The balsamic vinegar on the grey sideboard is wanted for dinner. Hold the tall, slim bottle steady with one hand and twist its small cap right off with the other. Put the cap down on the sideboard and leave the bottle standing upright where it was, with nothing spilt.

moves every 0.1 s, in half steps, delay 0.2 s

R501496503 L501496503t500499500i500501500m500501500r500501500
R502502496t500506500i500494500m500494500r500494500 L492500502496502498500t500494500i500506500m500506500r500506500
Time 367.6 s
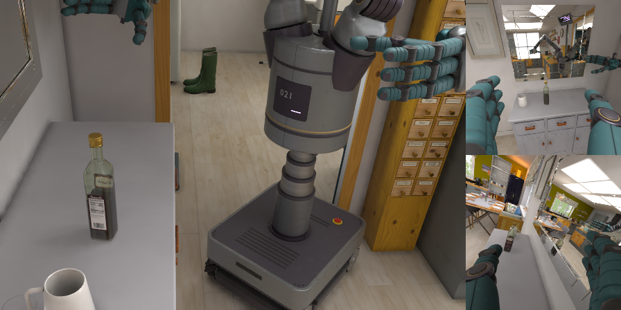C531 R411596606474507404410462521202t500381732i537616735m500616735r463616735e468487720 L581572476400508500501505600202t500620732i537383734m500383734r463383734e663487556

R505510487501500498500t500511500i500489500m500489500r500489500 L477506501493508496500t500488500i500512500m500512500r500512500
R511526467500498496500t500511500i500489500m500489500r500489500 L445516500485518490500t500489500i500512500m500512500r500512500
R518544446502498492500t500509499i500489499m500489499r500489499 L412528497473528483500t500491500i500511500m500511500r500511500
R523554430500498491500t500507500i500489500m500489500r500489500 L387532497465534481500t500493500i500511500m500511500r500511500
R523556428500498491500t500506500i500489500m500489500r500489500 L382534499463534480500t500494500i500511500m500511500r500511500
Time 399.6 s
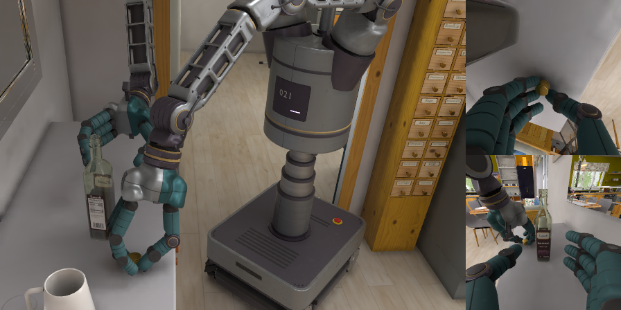C531 R433662514492521402400500508106t500432732i537566735m500566735r463566735e439551661 L458693450480591463595527517011t500519730i537479734m500479734r463488731e539557556

Lt500501500i500499500m500499500r500499500
Lt500502500i500499500m500499499r500498500
Lt500503500i500499499m500499499r500497500
L504498502t500503500i500498499m500498499r500496500
Lt500511501i500493500m500492500r500489502
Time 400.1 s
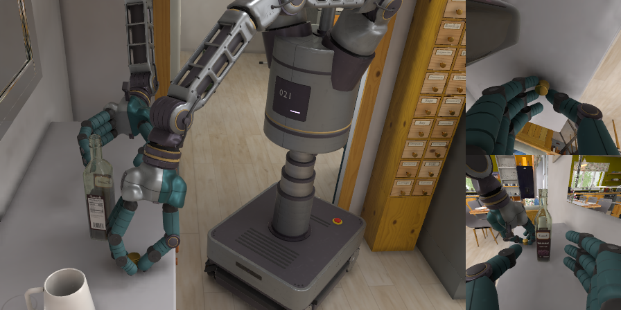C531 R433662514492521402400500508106t500432732i537566735m500566735r463566735e439551661 L458693450480591463595528517015t500520730i537476734m500477734r463487731e539557556

Lt500514502i500492501m500491501r500488503
Lt500515502i500495501m500495501r500490503
Lt500513502i500500501m500500501r500494502
L506496501t500517502i500497500m500497500r500492501
L506484501t500523502i500491500m500491500r500487501
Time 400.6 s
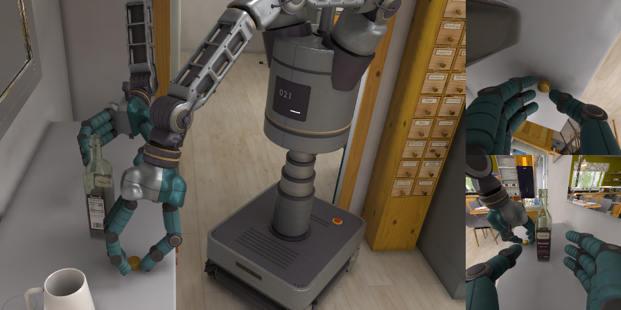C531 R433662514492521402400500508106t500432732i537566735m500566735r463566735e439551661 L458692450480591463595528517033t500530730i537469735m500469735r463473734e539556557

L508460502t500522502i500492500
L508430502t500514501
L512406500t500497500
L518400501t500491500
L521404500t500490500
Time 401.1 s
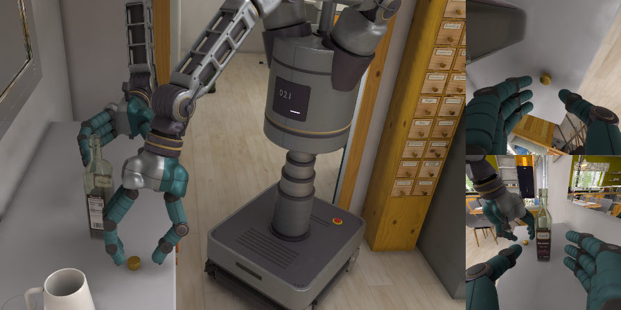C531 R433662514492521402400500508106t500432732i537566735m500566735r463566735e439551661 L460677450479590462594528517062t500550732i537461735m500460735r463460735e540544558

L523406496e513454505
L523420496e511466504
L516442500e509482500
L512468500e504500497
L508486498e497514496
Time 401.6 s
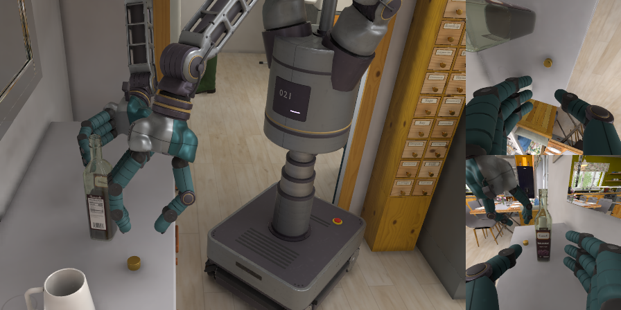C531 R433662514492521402400500508106t500432732i537566735m500566735r463566735e439551661 L464658450479590462594528517054t500543732i537461735m500460735r463460735e545528560

hold
hold
hold
hold
hold
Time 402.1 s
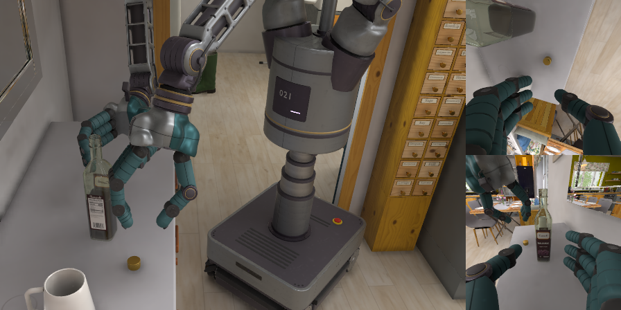C531 R433662514492521402400500508106t500432732i537566735m500566735r463566735e439551661 L465658450480591463595528517054t500542732i537461735m500460735r463460735e545527560

hold
hold
hold
hold
hold
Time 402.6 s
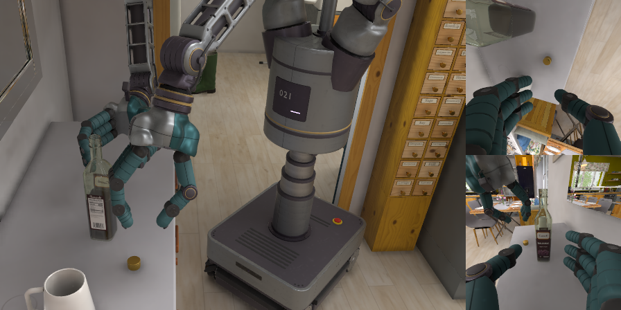C531 R433662514492521402400500508106t500432732i537566735m500566735r463566735e439551661 L465658450480591463595528517054t500542732i537461735m500460735r463460735e545527560

hold
hold
hold
hold
hold
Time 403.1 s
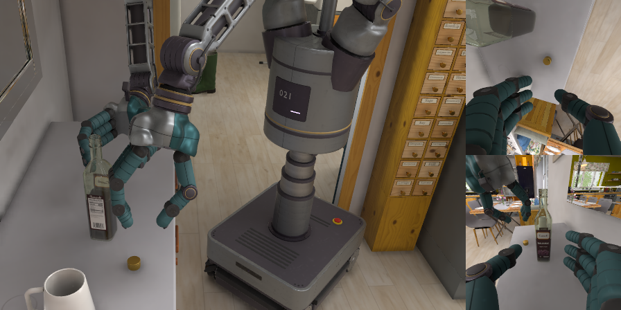C531 R433662514492521402400500508106t500432732i537566735m500566735r463566735e439551661 L465658450480591463595528517054t500542732i537461735m500460735r463460735e545527560

hold
hold
hold
hold
hold
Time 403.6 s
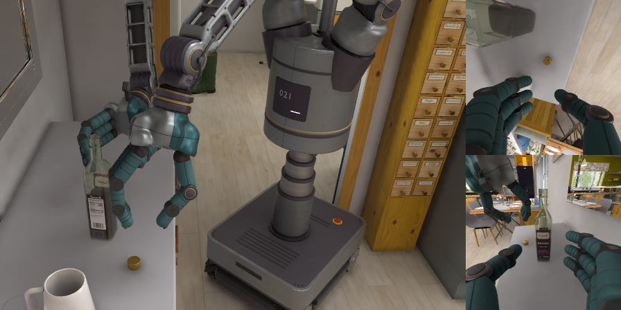C531 R433662514492521402400500508106t500432732i537566735m500566735r463566735e439551661 L465658450480591463595528517054t500542732i537461735m500460735r463460735e545527560

done
